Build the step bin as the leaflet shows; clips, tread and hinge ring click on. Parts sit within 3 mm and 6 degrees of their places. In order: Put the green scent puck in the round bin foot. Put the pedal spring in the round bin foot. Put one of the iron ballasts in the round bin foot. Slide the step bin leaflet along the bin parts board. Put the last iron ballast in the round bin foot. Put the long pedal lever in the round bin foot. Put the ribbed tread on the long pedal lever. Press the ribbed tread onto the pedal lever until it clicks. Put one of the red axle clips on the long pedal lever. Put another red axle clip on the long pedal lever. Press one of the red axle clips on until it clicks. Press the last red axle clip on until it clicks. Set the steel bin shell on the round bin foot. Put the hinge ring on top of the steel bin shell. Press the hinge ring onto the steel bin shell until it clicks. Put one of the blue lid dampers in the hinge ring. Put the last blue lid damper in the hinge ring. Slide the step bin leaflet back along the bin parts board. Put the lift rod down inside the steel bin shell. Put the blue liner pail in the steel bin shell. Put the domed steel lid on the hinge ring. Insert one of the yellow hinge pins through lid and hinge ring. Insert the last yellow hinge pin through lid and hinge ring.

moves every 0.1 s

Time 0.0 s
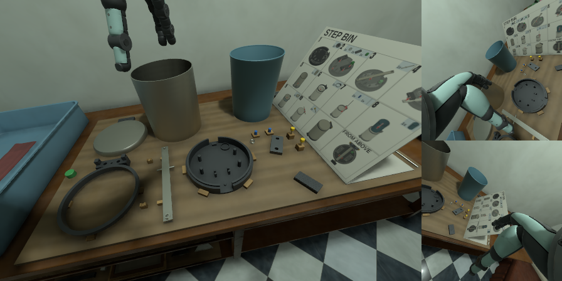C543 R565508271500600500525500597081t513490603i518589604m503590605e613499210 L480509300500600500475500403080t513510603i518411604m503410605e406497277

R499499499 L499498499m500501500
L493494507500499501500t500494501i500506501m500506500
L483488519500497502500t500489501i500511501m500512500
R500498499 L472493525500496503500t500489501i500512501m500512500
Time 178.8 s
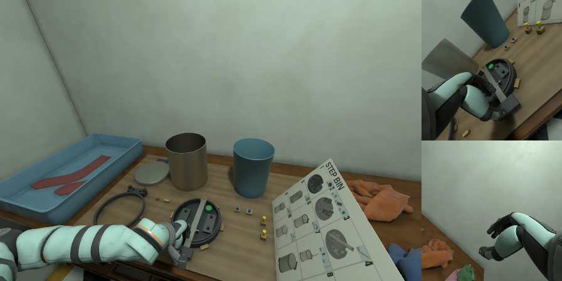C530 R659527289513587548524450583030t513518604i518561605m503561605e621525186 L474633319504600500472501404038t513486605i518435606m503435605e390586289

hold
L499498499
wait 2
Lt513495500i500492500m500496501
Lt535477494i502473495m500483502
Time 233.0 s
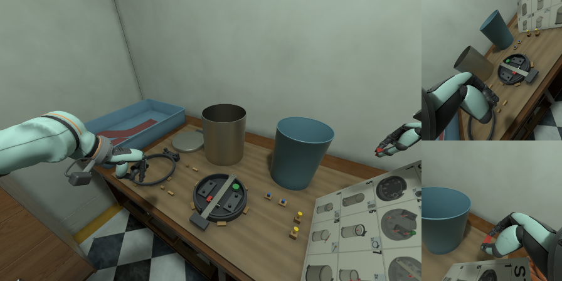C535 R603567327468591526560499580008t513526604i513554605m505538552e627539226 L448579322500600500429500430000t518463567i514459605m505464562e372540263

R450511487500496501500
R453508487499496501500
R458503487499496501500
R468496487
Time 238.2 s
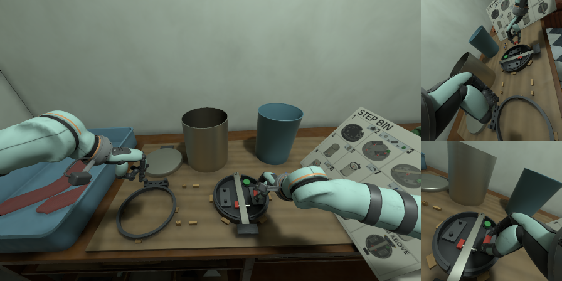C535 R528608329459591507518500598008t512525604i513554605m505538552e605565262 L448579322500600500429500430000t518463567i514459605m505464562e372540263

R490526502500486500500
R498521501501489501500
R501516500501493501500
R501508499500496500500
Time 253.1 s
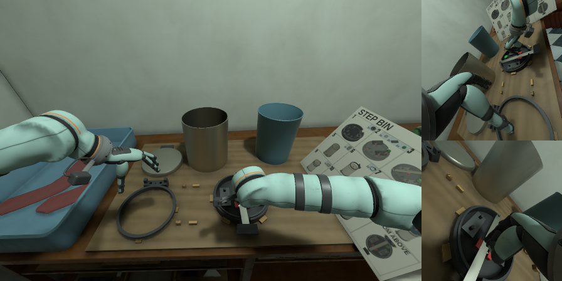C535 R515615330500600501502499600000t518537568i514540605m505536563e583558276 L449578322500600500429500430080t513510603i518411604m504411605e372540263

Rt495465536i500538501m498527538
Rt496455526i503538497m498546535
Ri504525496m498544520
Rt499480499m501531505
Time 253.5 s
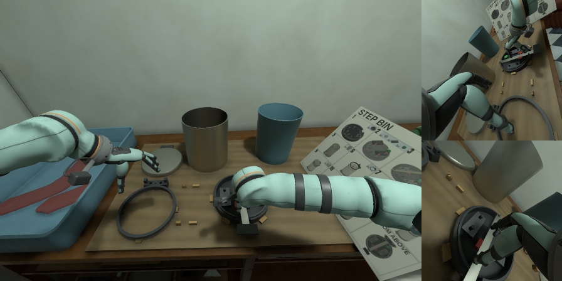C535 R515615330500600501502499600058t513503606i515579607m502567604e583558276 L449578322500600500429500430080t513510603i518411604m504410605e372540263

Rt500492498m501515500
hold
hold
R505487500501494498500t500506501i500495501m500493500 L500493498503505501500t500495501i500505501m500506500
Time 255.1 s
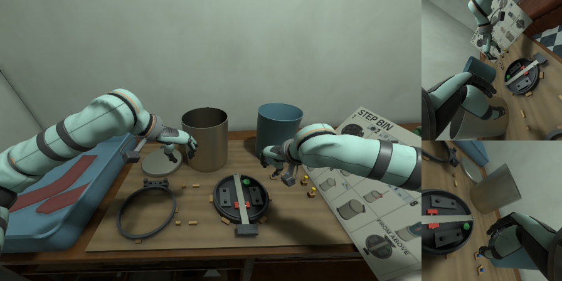C535 R543591341515597520445491583027t513519605i518558605m503559605e604546263 L478572336499598522406506467030t513483605i517440606m504440605e393557295

R531477510505484494500i500501500 L535496520504506500500t500499500i500501500m500501500
R531476510504483494500 L527497516504505500500t500494499i500505499m500503499
R531477509504483494500 L518498511503503500500t500501500i500499500m500501500
R531477509505484494500 L509498505t500501500
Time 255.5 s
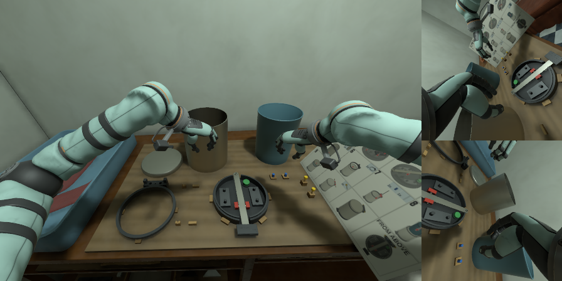C535 R557581346516594531425492566026t513520605i518559605m503559605e609544258 L491572344499596526403506475022t513478604i517444605m504442605e406559303

R531477510505484494500
R530478510504483494500
R530478510504483494500
R527479509504485494500
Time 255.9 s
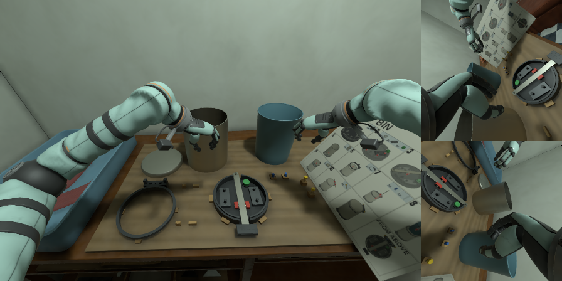C535 R571571351515590541410495544026t513520605i518559605m503559605e610545258 L492572344500596527403507475025t513480604i517442605m504441605e407559304

R524482508504486494500
R519486506504489496500
R513490503503492497500
R507493501
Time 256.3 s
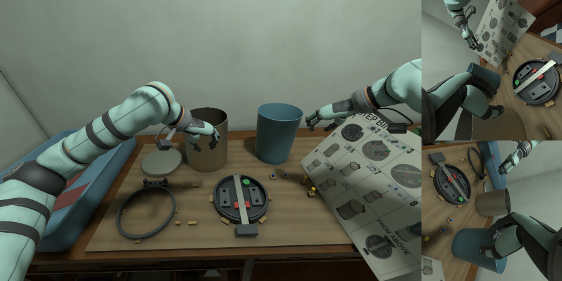C535 R579566354513587547404498529026t513520605i518559605m503559605e607545260 L491572344500596527403507475026t513480604i517442605m504441605e406559304

hold
hold
R499499498
hold
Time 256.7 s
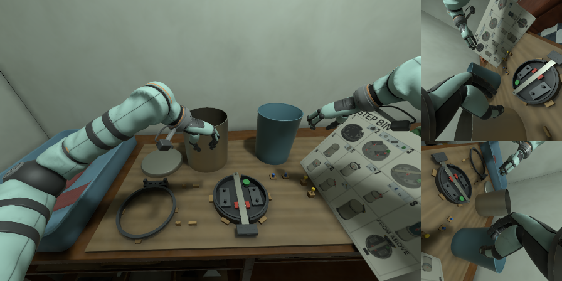C535 R580565355513587548404500527026t513520605i518559605m503559605e607544260 L491572344500596527403507475026t513480604i517442605m504441605e406559304

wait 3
R499499499 L499498500
hold
R499498498
R499498498
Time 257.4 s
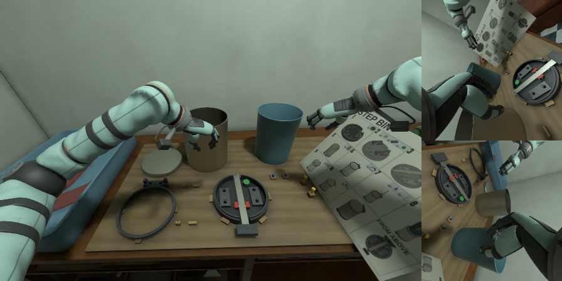C535 R580565355513587548404500527026t513520605i518559605m503559605e607544260 L491572345500596527403507475026t513480604i517442605m504441605e406559304

hold
B502503505
B509512518
B518524534
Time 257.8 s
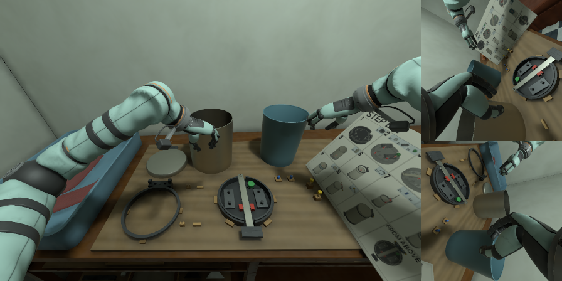C534 R580565356512587549404499527026t513520605i518559605m503559605e606545260 L491571345499596528403506475026t513480604i517442605m504441605e407560306

B525535549
B528541558
B529542559
B527538554
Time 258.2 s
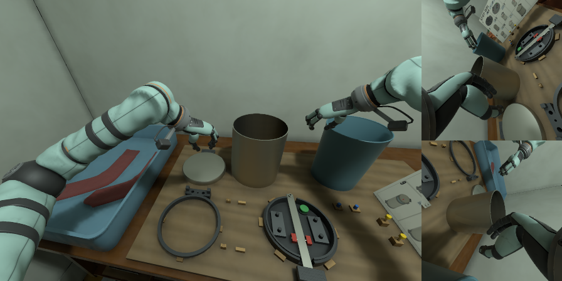C535 R580565355513587547404500527026t513520605i518559605m503559605e610544254 L491572344500596526404507475026t513480604i517442605m504441605e411559301

B521530543
B513519528
hold
hold
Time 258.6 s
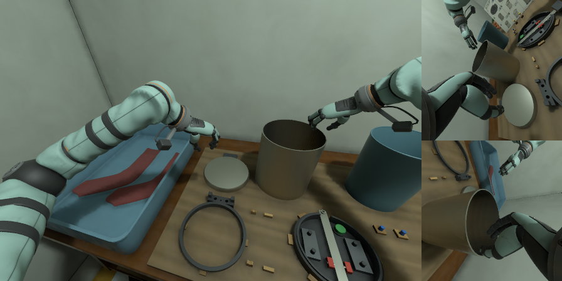C535 R581565354514587548404500527026t513520605i518559605m503559605e609544258 L492572344500596527403507475026t513480604i517442605m504441605e408559302

hold
hold
hold
hold
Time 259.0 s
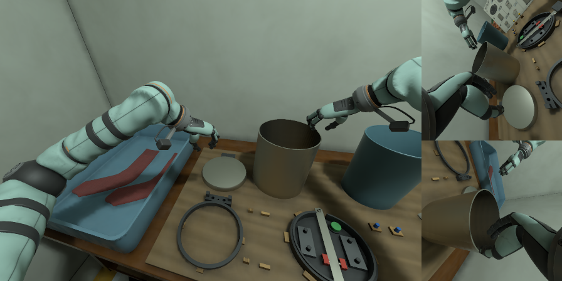C535 R580565355513587548404499527026t513520605i518559605m503559605e606544261 L491572345500596527403507475026t513480604i517442605m504441605e406559304

hold
hold
hold
hold
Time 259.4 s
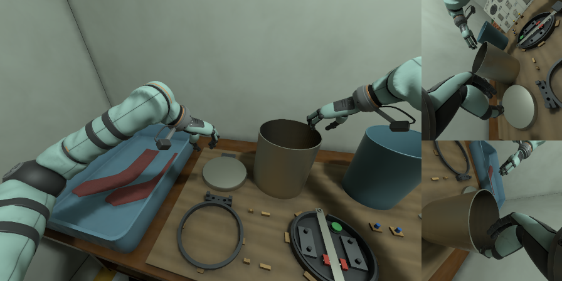C535 R580565355513587548404500527026t513520605i518559605m503559605e607544260 L491571345500596527403507475026t513480604i517442605m504441605e406559304

R504499497 L487497511502505501500
R507500495500501499500 L478494523505510501500
R505499496 L492489533506511501500
L513484540506511502500
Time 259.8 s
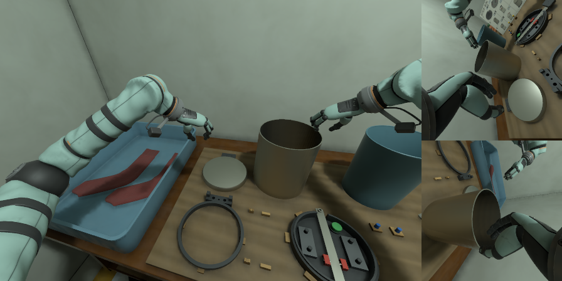C535 R583565354514587548404501528026t513520605i518559605m503559605e609545259 L488568357503594533401507489026t513480604i517442605m504441605e408560304

L531484536506511502500
L542486527506511501500
L549488516507510501500
L553489507507510502500
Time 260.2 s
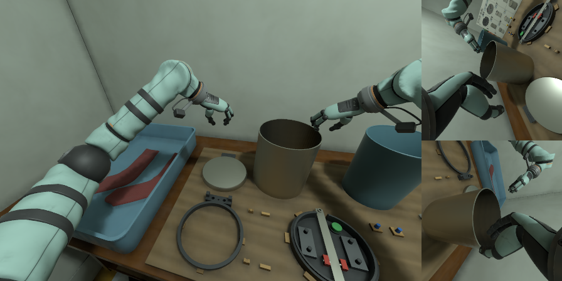C535 R582565354514587548404500528026t513520605i518559605m503559605e608544259 L503564367506592539400505504026t513480604i517442605m504441605e428556311

L554491500506510502500
L554493496506509501500
L552496495506509500500
L547500495506509501500
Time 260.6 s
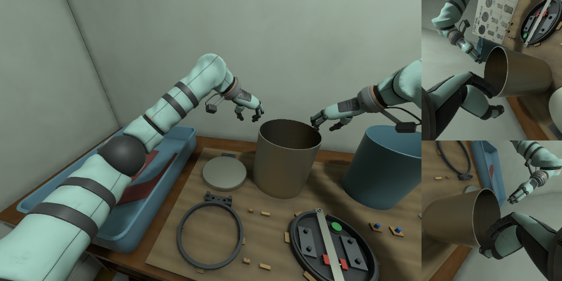C535 R582565354514587548404500528026t513520605i518559605m503559605e608544259 L527562368511589545402502519026t513480604i517442605m504441605e449552312

L533506496505507501500
L518510496503505500500
L507507497502503500500
hold
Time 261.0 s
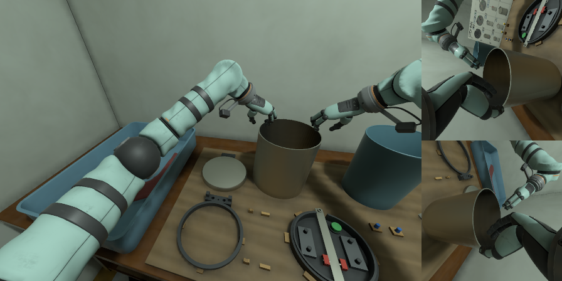C535 R582565354514587548404500528026t513520605i518559605m503559605e608544259 L537565367513587548404500528026t513480604i517442605m504441605e458553311

hold
hold
hold
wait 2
R498498499 L497498498
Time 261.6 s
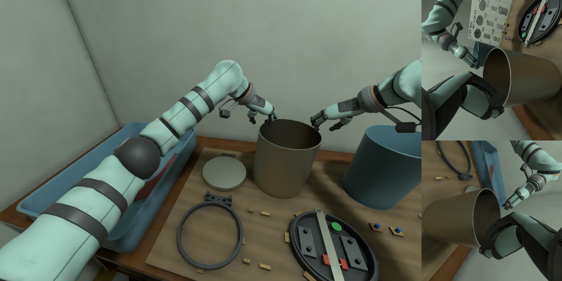C535 R582565354514587548404500528026t513520605i518559605m503559605e608544259 L537565367513587548404500528026t513480604i517442605m504441605e458553311

hold
R498498499
L499499499
hold
R500503499 L499502499
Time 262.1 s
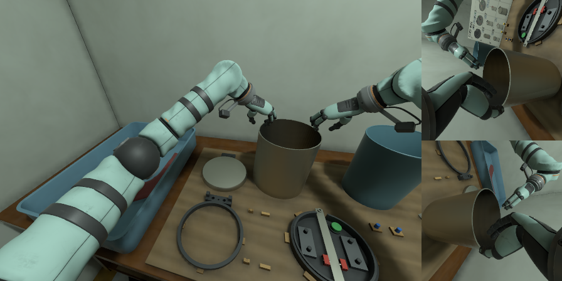C535 R582565354514587548404500528026t513520605i518559605m503559605e608544259 L537565367514587548404500528026t513480604i517442605m504441605e457553311

R501510500501499500500 L500510500
R501514501 L501514501
R500515500 L500514500500500499500
R499513499 L499513499
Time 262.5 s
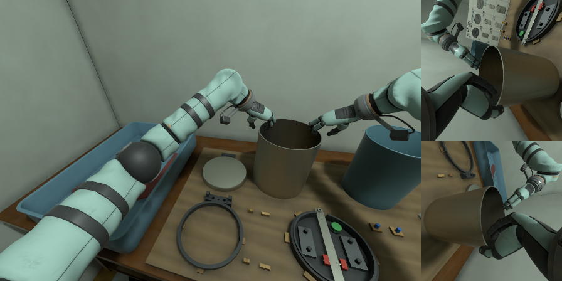C535 R583571354514586549404500527026t513520605i518559605m503559605e608548259 L537571368514587548404500528026t513480604i517442605m504441605e457556311

R499512498 L498512498
R498508498 L499508498
hold
R499499499
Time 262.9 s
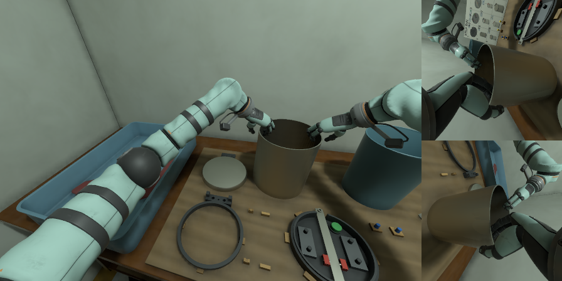C535 R583575354514586549404500527026t513520605i518559605m503559605e609550258 L537575368514587548404501528026t513480604i517442605m504441605e457559311

hold
hold
Rt500506500i500495500m500495500 Lt500496500i500504500m500504500
hold
Rt500506500i500494500m500495500 Li500504500m500504500
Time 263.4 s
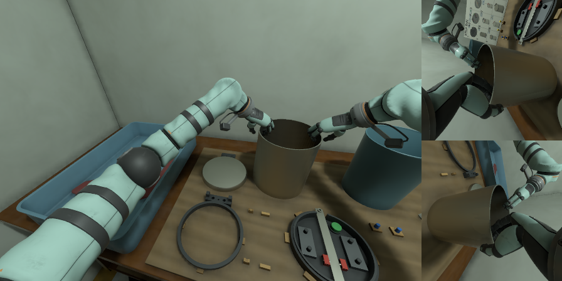C535 R583576354514586549404500527020t513524605i518556606m504555606e609550258 L537575368514587548404500528021t513478604i517444605m504444605e457559311

Rt500505500i500494500m500494500 Lt500497500i500504500m500504500
Rt500505500i500494500m500495500 Lt500497500i500504500m500504500
Rt500505500i500494500m500494500 Li500504500m500504500
Rt500505500i500494500m500494500 Lt500497500i500504500m500504500
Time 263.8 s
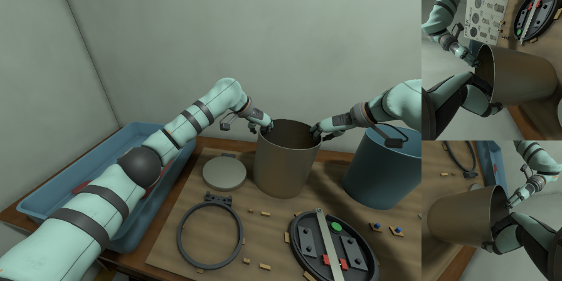C535 R583575354514586549404500527008t513529605i518549606m504549606e609550258 L537575368514587548404500528013t513474604i517449605m504448605e457559311

Rt500506500i500494500m500494500 Lt500497500i500504500m500504500
Rt500506500i500494500m500494500 Lt500497500i500505500m500504500
Rt500503499i500497499m500498499 Lt500497500i500505500m500504500
Rt501512495i499491496m500496497 Lt500497500i500505500m500504500
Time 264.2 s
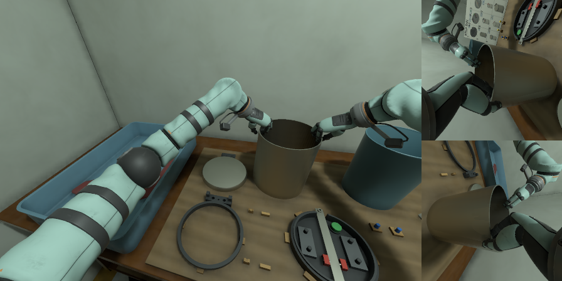C535 R583575354514586549404500527000t513533606i518545606m503545606e609550258 L537575368514587548404500528005t513471604i517454605m504453605e457559311

Rt502522489i499486493m501493495 Lt499497500i500505500m500504500
Rt503527486i498484491m501492495 Lt499497500i500500499m499500500
Lt500496500i500500499m500499500
hold
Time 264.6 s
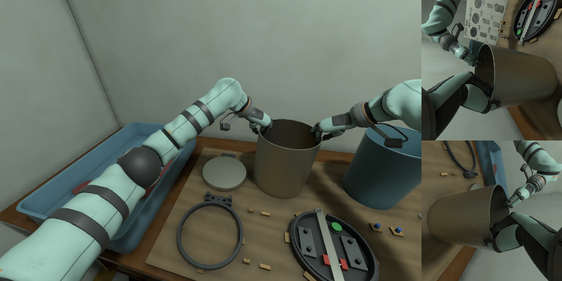C535 R583576354514586548404500527000t514534604i520544605m505544605e609550258 L537575368514587548404500528001t513468604i517454605m503454605e457559311

Rt502524487i496484491 Lt500497499i500505499m500503499
Lt501488495i499513496m500507497
Lt503479490i498519492m501510495
Lt503477488i498519490m501510495
Lt503477488
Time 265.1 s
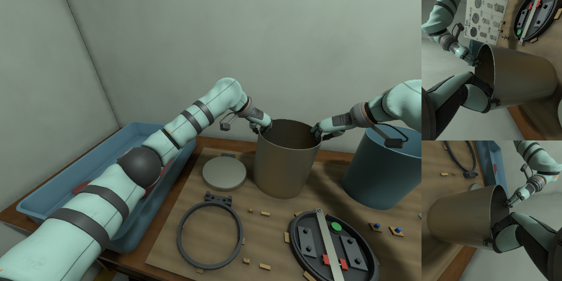C535 R583576354514586549404500527000t514535604i518544605m505544605e609550258 L538575368514587548404501528000t513466604i518457605m504456605e457559311

Li497518491
R498497498
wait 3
R498493499 L498494499
R498488499 L498489499
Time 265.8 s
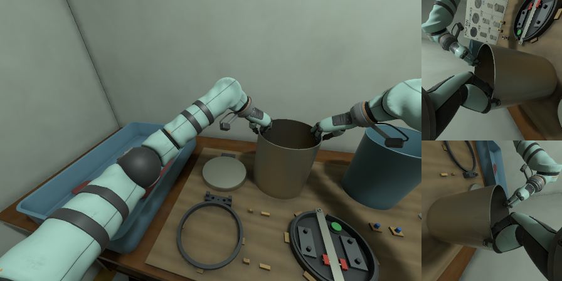C535 R582575354514586548404500527000t514535604i518544605m505544605e609550258 L537575368514587548404500528000t514466604i519457606m504456605e457559311

R499485498 L498486498
R499486498 L498486497
R499490498 L498490497
hold
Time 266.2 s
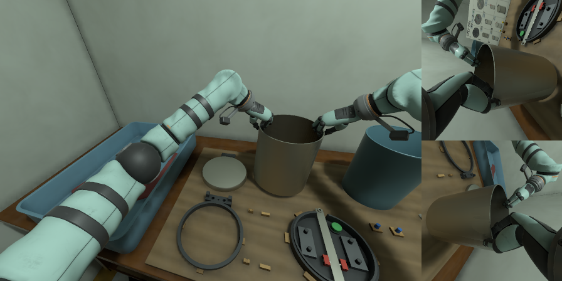C535 R582570354514586549404500527000t514535604i518544605m505544605e608548259 L537570367514587548404501528000t514466604i519457606m504456605e457556311

hold
hold
hold
hold
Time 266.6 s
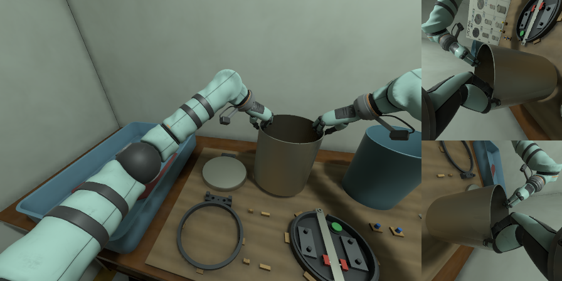C535 R582570354514586548404500527000t514535604i518544605m505544605e608548258 L537570367514587548404501528000t514466604i519457606m504456605e457556310

R499497497
hold
hold
hold
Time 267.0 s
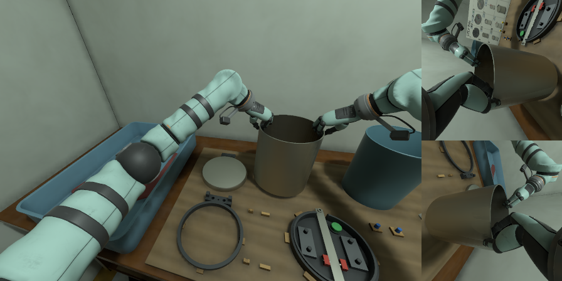C535 R583570354514586549404500527000t514535604i518544605m505544605e608548258 L537570367514587548404501528000t514466604i519457606m504456605e457556311

R499481496 L498480496
R500465491 L499464491
R502466474 L501467475
R504477458e523489472 L503478459
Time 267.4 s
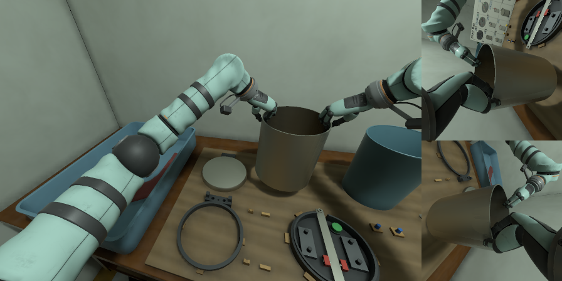C535 R583560349514586549404500527000t514535604i518544605m505545605e611543255 L538560362514587548404501528000t514466604i519457606m504456605e457551310

R506487451e527492462 L505487451
R507494449 L506494449
R507497449 L507498450
R508499450 L507498450
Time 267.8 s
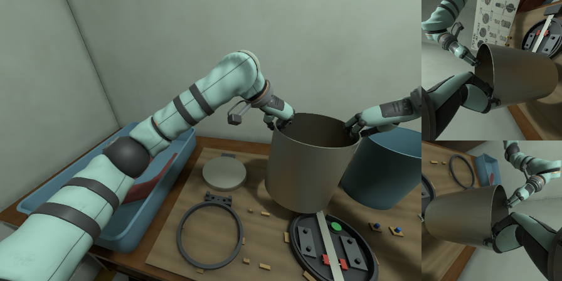C535 R586557331514586549404500528000t514535604i518544605m505545605e623540236 L541557344514586549404500527000t514466604i519457606m504456605e451553312

R509498450 L508498449
R511497450 L510497449
R512497450 L511497450
R511498450t503523489i498483491 L511498450
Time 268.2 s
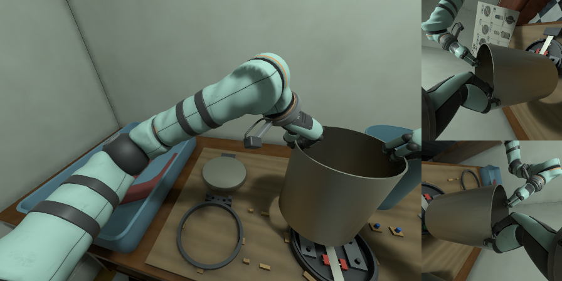C535 R591557307514586549404500527000t514535603i518544605m505545605e628536214 L546557320514586549404500527000t514466603i519457606m504456605e453550312

R510501453 L510501453
R509505460 L508505460
R505511475 L504511475
R501515489 L500515490
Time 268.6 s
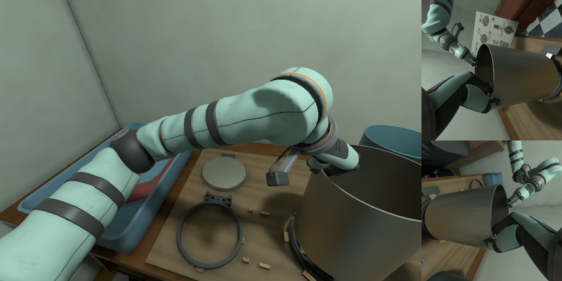C535 R595560291514586549404500527000t514535604i517544605m505545605e625528195 L550560304514586549404500527000t514466603i519457606m504456605e457548312

R499510497 L499510498
hold
L498498498
hold
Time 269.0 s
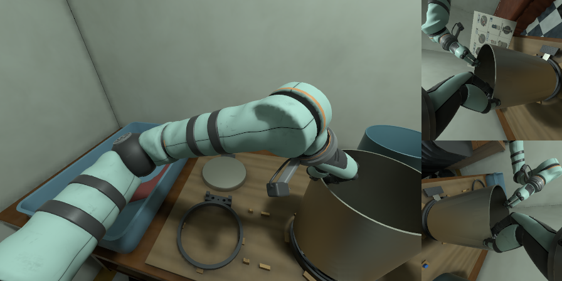C535 R595563290514586549404500527000t514535604i517544605m505545605e624528193 L550563304514587548404500527000t514466604i519457606m504456605e457550311

hold
hold
R499504500499500501500 L499503500499500501500
R500508500 L499507500
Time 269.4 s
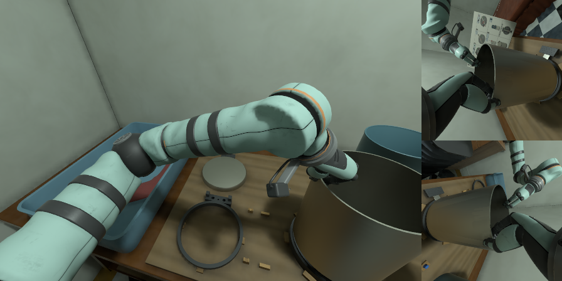C535 R595565290513587548404499527000t514535604i517544605m505545605e625528194 L550564304514587548404500528000t514466604i519457606m504456605e457551312

R500505499 L499505499499500501500
Lt501477489i497519490m500508496
hold
hold
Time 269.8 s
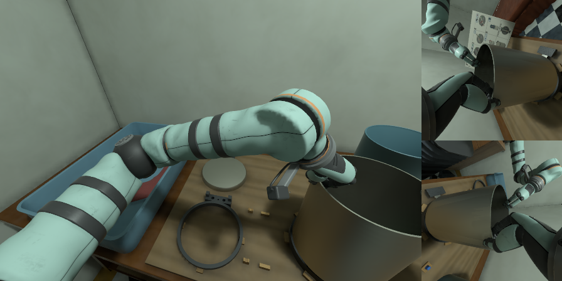C535 R595566290513587548404499527000t514535604i517544605m505545605e625528193 L550566303513588547404499528000t513466604i518457606m504456605e457552311

R498497498501500500500 L498498499502500500500
R498498498502500500500 L498498499503500499500
R499498498503500499500 L498497498503500499500
R498497498503500499500 L498497498503500499500
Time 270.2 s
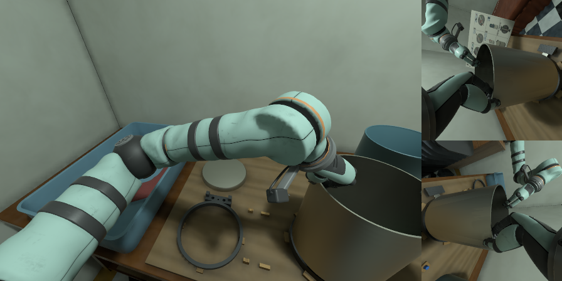C535 R595566290513586550404499527000t514535604i517544605m505545605e624527192 L550566303514586550404499528000t513466604i518457605m504456605e457552311

R498497498503500499500 L497498498503500499500
R498497498503500499500 L497498498503500499500
R499498499502500499500
R499498499
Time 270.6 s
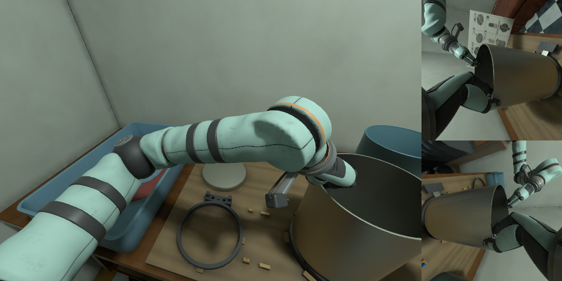C535 R595566290514583553404499527000t514535604i517544605m505545605e623526191 L550566303515584553404500528000t513466604i518457605m504456605e457552311

hold
hold
R499500499 L499500500
R499502499 L499503500
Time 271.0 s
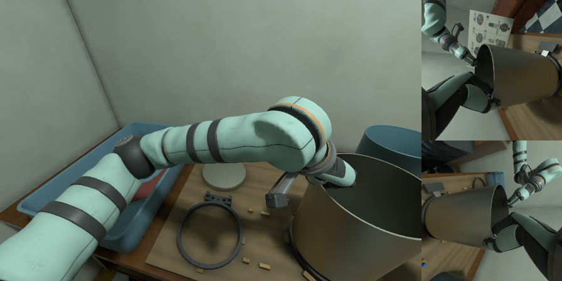C535 R595566290514583553404499527000t514535604i517544605m505545605e623527191 L550566303515584553404500528000t513466604i518457605m504456605e457552311

R499504499 L499504499
R499504498 L498504498
R499502498 L498502498
L498499499
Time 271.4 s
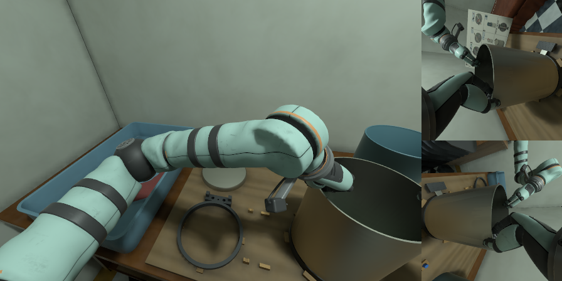C535 R595569290514583553404499527000t514535604i517544605m505545605e624527191 L550569303515584553404500528000t513466604i518457605m504456605e457554311

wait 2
R499498499t501512495i500491496m499496498 L498499499t501488495i499510496m500504498
Rt500499500i500499500m500499500 Lt500501500i500501500m500501500
Ri500501500m500501500 Li500499500m500499500
Rt500499500i499501500m501502500 Lt500502500i500499500m500498500
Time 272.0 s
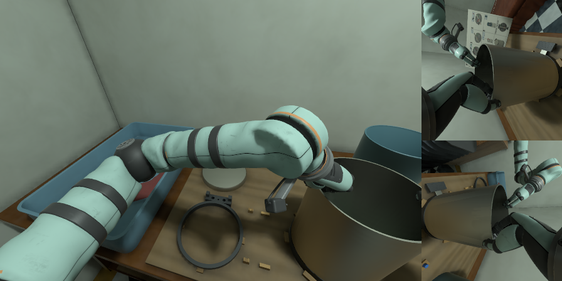C535 R596569290514583553404499527000t514533604i518546606m505546606e624527191 L550569303515584553404499528000t513468604i518455606m504455606e457554312

Rt500498499i499502499 Lt500502500i500498499m500498499
Rt500497500i500502500m500502500 Lt500502500i500498500m500497500
Rt500491500i500509499m500508500 Lt500508500i500489499m500491500
Rt500490501i500510500m499509500 L499498499t500509500i499488499m500490500
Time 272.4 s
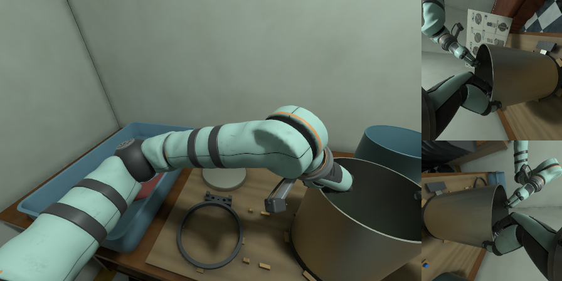C535 R596569290514583553404499527007t513530604i517549605m505549605e624527191 L550569304515584553404499528006t513471604i518452606m504451605e457554312

Ri500508500 Li500491500
Rt499496500 Li500496500
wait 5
Rm499500500
hold
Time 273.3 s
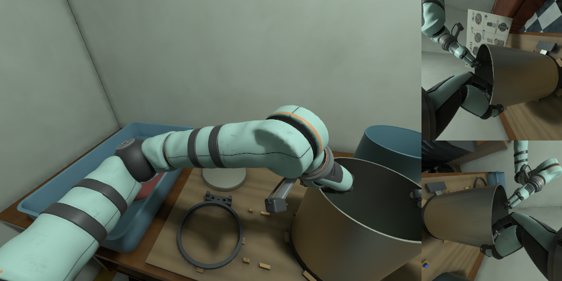C535 R596569290514583553404499527022t513523604i517557605m504556605e624527191 L550569304515584553404499528022t513478604i518443605m504443605e457554312

R498499500
hold
R499498499
hold
hold
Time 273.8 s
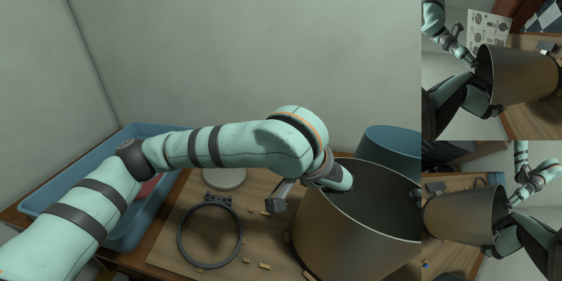C535 R596569291514583553404499527022t513523604i517557605m503556605e624527191 L550569304515584553404499528022t513478604i518443605m504443605e457554312

R499486499 L498486499t500506500i500494500m500494500
R499474499499501501500 L499475499t500511500i500489500m500489500
R498474499498505502500 L499471496498496499500e507482498
R498479500496509503500 L500472493497492498500
